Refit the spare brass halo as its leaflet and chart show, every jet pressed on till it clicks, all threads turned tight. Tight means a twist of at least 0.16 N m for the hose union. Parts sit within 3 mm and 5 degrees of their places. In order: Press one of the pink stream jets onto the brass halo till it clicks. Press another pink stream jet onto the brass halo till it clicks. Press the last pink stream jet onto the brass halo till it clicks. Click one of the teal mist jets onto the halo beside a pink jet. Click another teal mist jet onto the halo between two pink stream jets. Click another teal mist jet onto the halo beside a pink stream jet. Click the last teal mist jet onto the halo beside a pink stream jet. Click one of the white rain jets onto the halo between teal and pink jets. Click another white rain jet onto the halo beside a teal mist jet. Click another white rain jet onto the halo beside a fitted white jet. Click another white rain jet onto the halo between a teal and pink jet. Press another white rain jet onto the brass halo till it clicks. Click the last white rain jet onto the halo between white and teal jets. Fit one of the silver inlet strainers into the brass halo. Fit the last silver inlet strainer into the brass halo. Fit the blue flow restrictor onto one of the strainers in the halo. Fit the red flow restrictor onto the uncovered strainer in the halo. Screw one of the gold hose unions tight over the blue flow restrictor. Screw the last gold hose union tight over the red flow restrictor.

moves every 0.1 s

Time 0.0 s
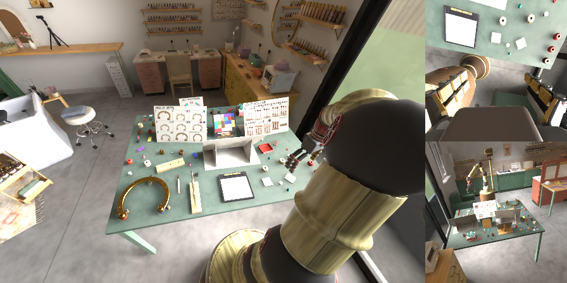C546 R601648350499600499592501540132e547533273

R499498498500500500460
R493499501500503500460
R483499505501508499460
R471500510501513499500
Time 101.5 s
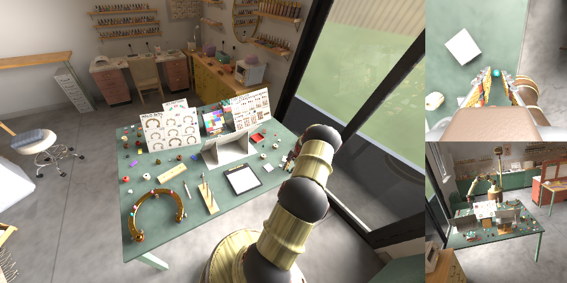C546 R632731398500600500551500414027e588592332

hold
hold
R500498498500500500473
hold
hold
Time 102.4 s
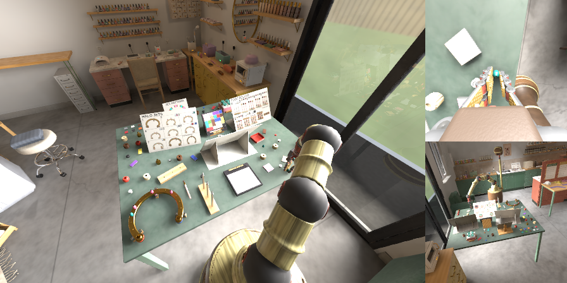C546 R631732398500600500551500414016e588593332

hold
hold
hold
R500492499
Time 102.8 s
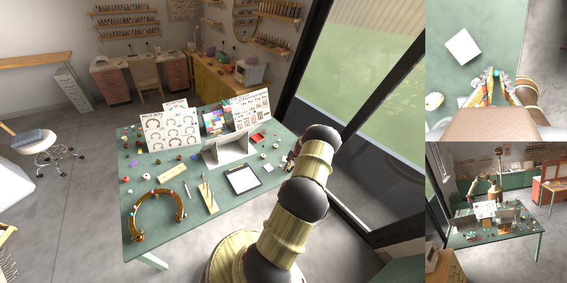C546 R631732398500600500551500414015e588593332

R500480499
R500466499
R499455498
R499448498
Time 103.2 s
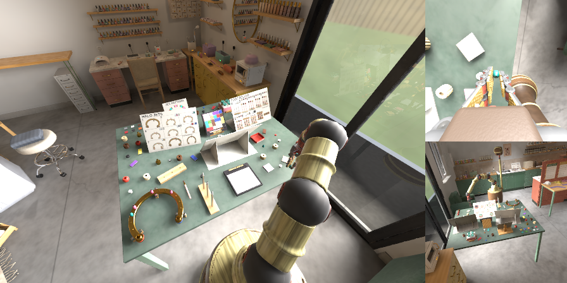C546 R631717398500600501551500414015e585585329

R499444499
R500442499
R500441499
R497441498
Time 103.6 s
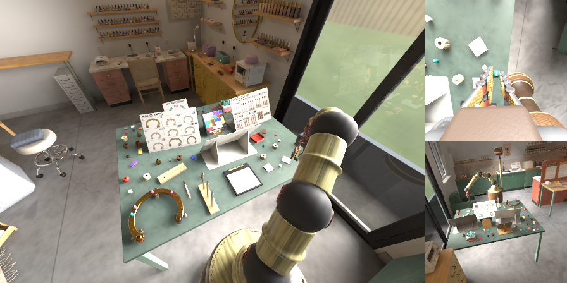C546 R632694398500600501551500414015e581573323

R493440498
R485444495499499500500
R475448493499498500500
R464457490500497500500
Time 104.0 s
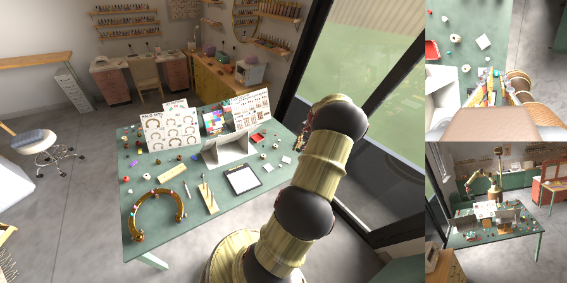C546 R624672397501600500553500415015e574561316

R455466488500496501500
R449478486499495501500
R446488486499495501500
R444495486500495501500
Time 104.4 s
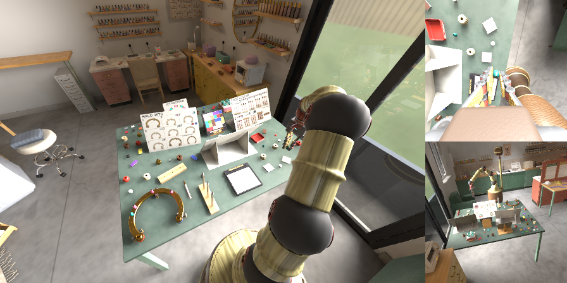C546 R606664393501600500558500418015e562550307

R444497485500495501500
R443498484500496501500
R443498485500496501500
R443499485500495501500
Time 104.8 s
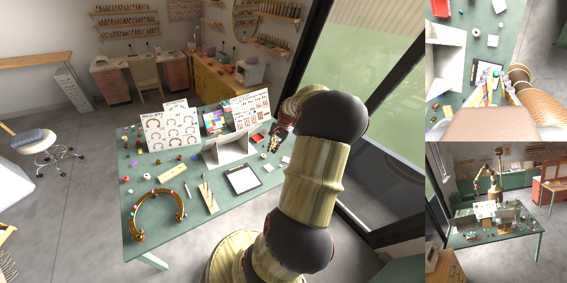C546 R580663386501600501564500423015e551544299

R444499485499495501500
R444499485499495501500
R443499485500495501500
R443499485500495501500
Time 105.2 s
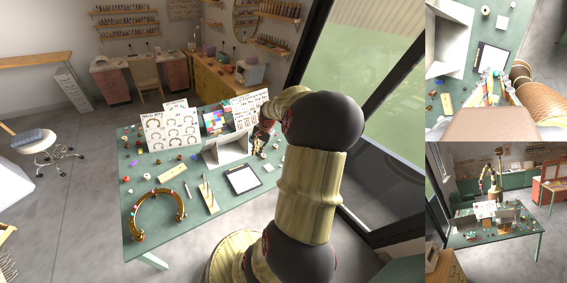C546 R559664381501600500568500427015e542541292

R444498485500495501500
R444498486500495501500
R443498486500495501500
R443499485500495501500
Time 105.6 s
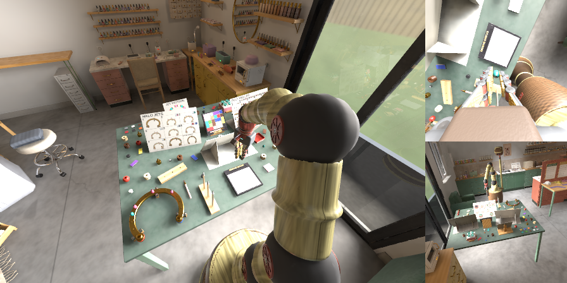C546 R533663375501600500574499433015e535539286

R443499485500496501500
R444499485500496501500
R444498486500495501500
R444499486499495502500
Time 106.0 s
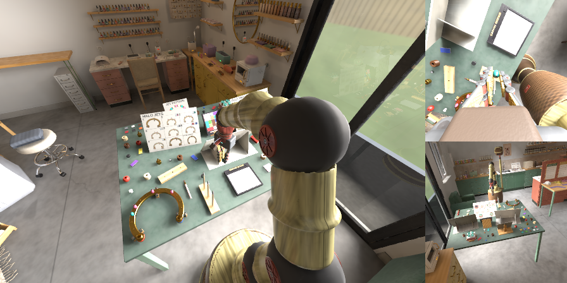C546 R510663370501600501578499438015e530538283

R444499486499495502500
R444499486500495501500
R444499486500495501500
R444499486500495501500
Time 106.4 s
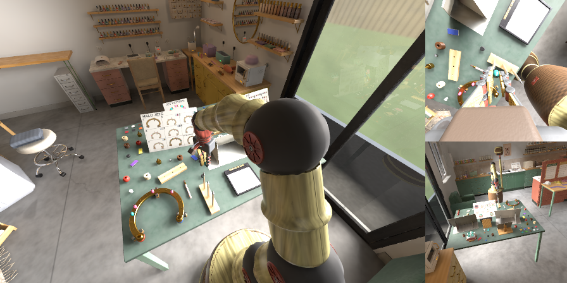C546 R486663364501600500583499444015e524538282

R444499486499495502500
R444499486499495502500
R445499487500495501500
R444498487500495501500
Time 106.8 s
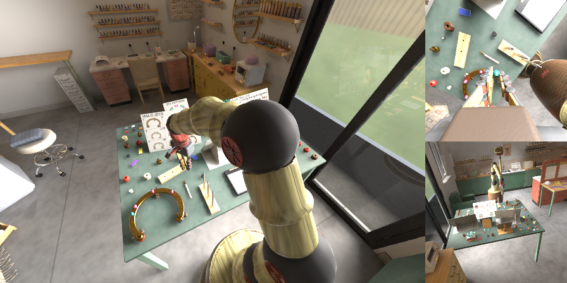C546 R463663358501600500586499450015e516540284

R444498486500495502500
R445499486500495502500
R445499487500495501500
R445499487500495501500
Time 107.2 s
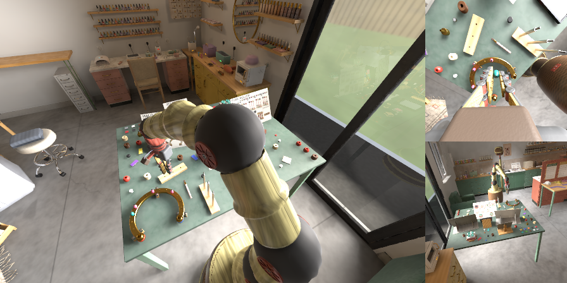C546 R439663353501600500590499456015e506543287

R444499487500495501500
R444498486500496501500
R445498486500496501500
R446501486499495501500
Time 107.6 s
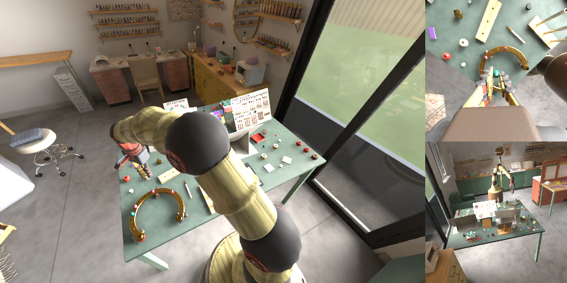C546 R419663348501600500592499461015e493548289

R446504487500495502500
R450514488500496502500
R456526489500496501500
R467540491500497501500
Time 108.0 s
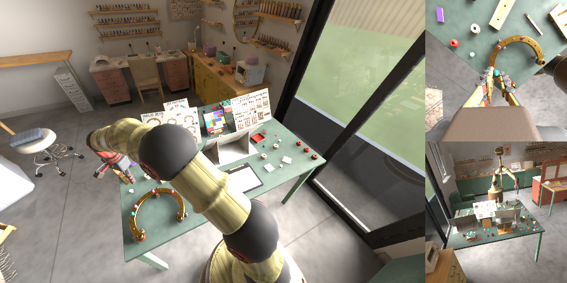C546 R396671342501600500595499468015e479556292

R480549495
R493555498500499502500
R500556500
R503553500
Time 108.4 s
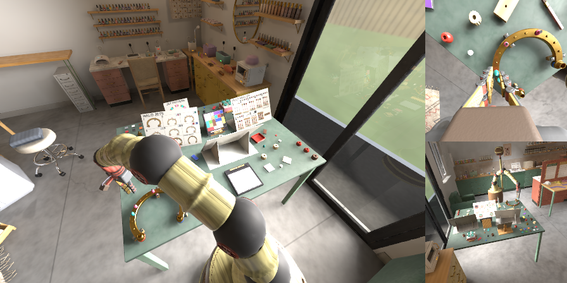C546 R392692341500600500595499469015e470567295

R502547500
R501537500
R501525500
R502514500
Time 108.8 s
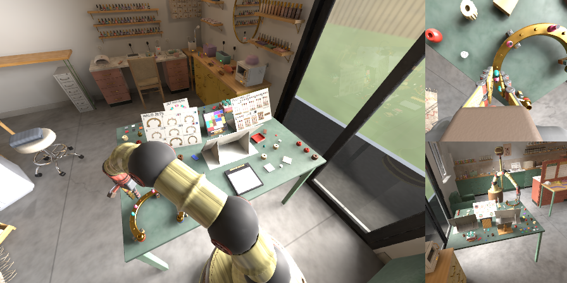C546 R392709341500600500595500469015e465575298

R503507499
R502503499
R501501500
R501499500
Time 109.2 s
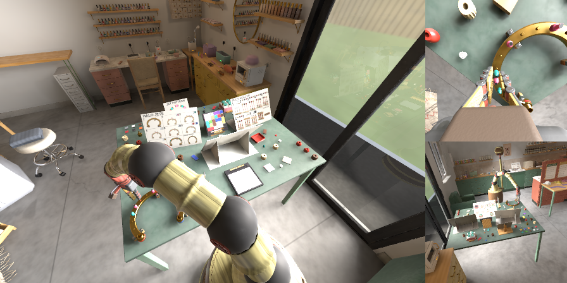C546 R392711341500600500595500469015e464576299

hold
hold
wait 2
R503498500
hold
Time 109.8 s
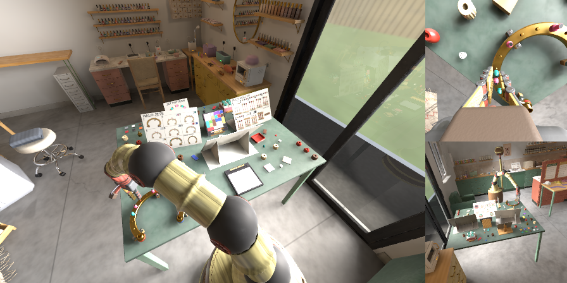C546 R392711341500600500595500469015e465576299

hold
hold
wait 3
R501507499
R501516499
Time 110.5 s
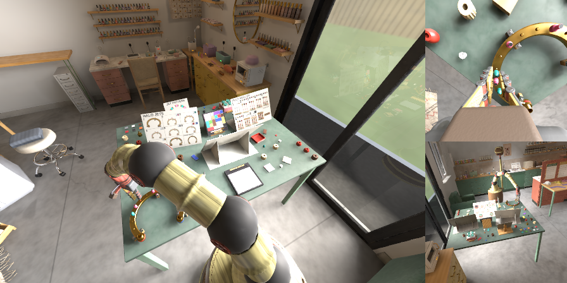C546 R393711341500600500595500469015e464577299

R501518499
R500513500
R501509499
R502508499
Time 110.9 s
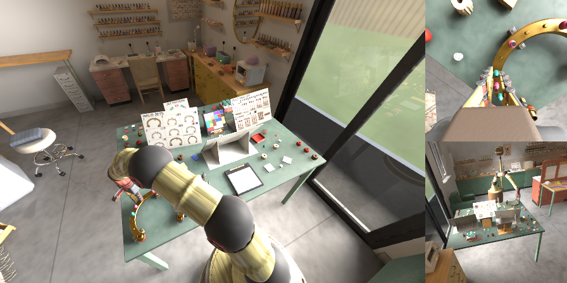C546 R393719341500600500595500469015e462581300

R502507499
R502510499
R502513500
R502515500
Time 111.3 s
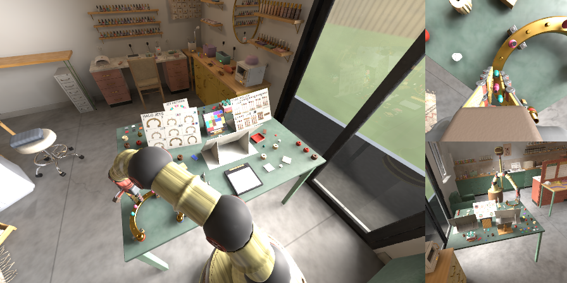C546 R391721342499600500595501469015e460583301

R502512500
hold
R502508499
R502504499
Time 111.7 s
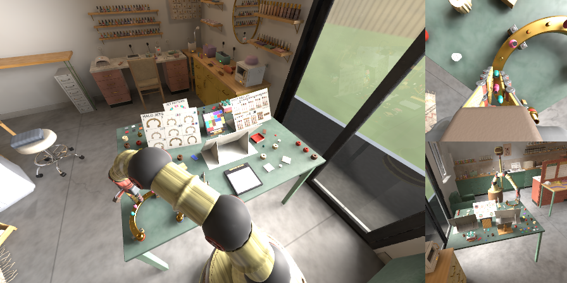C546 R391722342500600500595500469015e459583302

R502500499
R502497499
R502496499
hold
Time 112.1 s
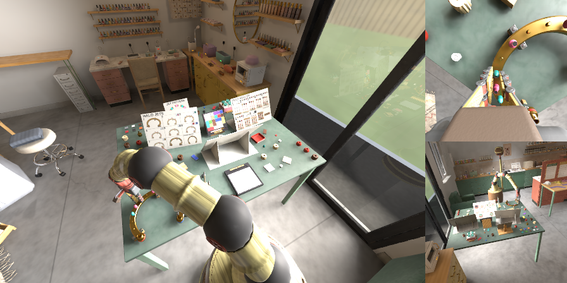C546 R392721341500600500595500469015e461582301

hold
R502496500500500500512
hold
hold
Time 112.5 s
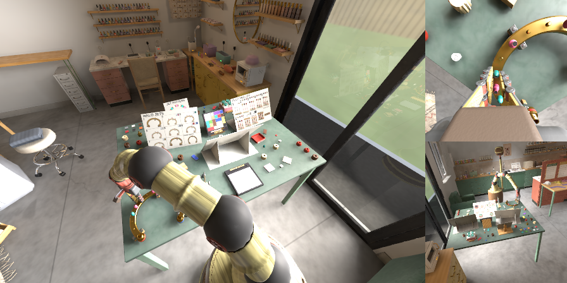C546 R393721341500600500595500469015e462582300

hold
hold
hold
R501493499
